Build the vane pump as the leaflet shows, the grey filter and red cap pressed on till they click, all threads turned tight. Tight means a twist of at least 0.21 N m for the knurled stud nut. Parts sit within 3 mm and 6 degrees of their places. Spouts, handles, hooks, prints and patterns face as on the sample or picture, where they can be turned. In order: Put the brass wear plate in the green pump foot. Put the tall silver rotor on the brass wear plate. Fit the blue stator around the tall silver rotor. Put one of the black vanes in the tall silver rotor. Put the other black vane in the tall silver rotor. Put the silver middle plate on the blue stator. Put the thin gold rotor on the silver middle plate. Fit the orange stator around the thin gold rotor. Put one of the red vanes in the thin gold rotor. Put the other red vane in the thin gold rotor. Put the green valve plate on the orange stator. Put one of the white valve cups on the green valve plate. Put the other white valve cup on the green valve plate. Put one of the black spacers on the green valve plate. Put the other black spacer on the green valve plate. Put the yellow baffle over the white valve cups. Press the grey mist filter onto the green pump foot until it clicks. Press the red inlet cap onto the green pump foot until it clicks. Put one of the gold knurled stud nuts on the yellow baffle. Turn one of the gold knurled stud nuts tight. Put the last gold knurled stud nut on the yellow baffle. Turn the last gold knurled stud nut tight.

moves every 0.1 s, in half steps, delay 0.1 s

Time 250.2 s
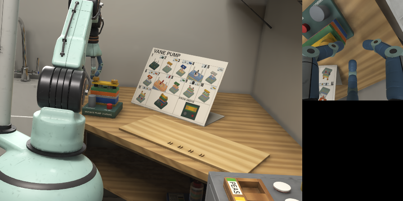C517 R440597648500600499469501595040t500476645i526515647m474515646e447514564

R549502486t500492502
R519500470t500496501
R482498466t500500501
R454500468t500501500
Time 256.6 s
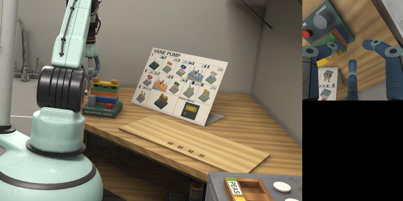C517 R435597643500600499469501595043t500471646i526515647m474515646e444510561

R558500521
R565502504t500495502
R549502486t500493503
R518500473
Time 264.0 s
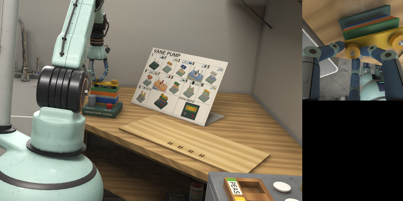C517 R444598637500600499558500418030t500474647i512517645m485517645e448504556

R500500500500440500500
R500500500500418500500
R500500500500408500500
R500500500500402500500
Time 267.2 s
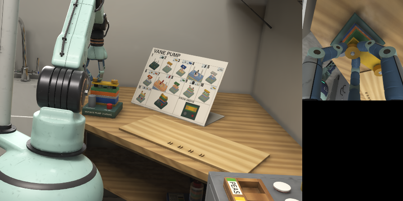C517 R444598636500600499600500502023t500480647i518507646m488515645e449504556

Rt500510496i487499495m506487495
Rt500503499i495500499m502495499
Rt500499500i501500500m499501500
Rt500497500i503501500m497501500
Rt500496500i504502500m496501500
R500500500
Ri501501500
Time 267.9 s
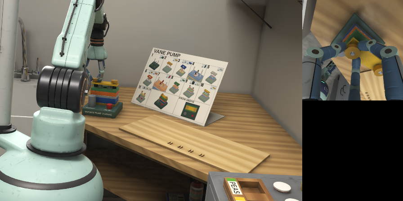C517 R444598637500600499600500502030t500476647i522509646m485517645e449504556

Ri500502500m497499500
R500496500m495497500
R500478500i500503500m495497501
R500458500
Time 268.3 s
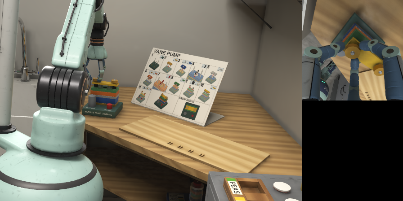C517 R444596637500600499600500501033t500475647i522511646m481514646e449503555

R500438500m498499501
R500428500
R500436500m499499500
R500454500
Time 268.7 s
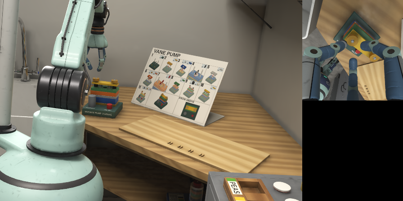C517 R444582636500600499600500501034t500475647i522512646m479513646e448500552

R500474500
hold
hold
hold
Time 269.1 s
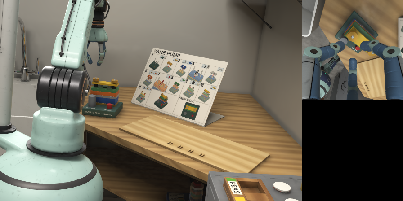C517 R444579636500600499600500502034t500475647i522512646m478513646e448500551

hold
hold
hold
hold
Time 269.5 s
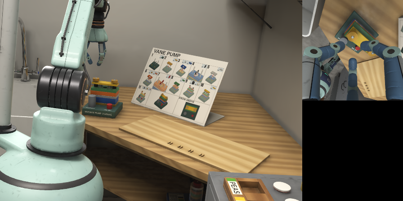C517 R444579636500600499600500501034t500475647i522512646m478513646e448500552

hold
hold
hold
hold
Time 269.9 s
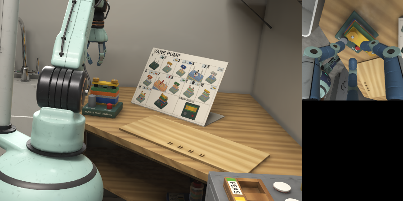C517 R444579636500600499600500501034t500475647i522512646m478513646e448500552

done
